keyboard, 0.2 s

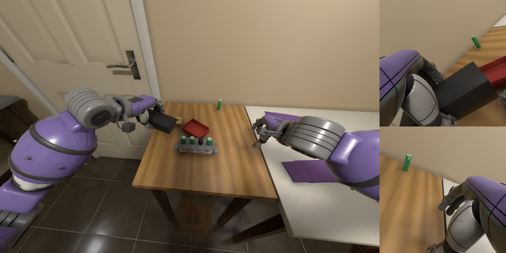R 248 357 314, -10 97 24, 34 -20 92, 61, tips 15 9 124, 24 84 125, 6 85 125, -10 41 66. L -126 312 361, 14 94 29, -43 33 -84, 51, tips 14 -12 124, 21 -78 125, 4 -78 125, -12 -80 121. Camera 450, 0 70 72, 100 0 0

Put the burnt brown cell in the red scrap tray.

R> a47 r3 w5 q6 l1 L> x14 thumb 2 0 0
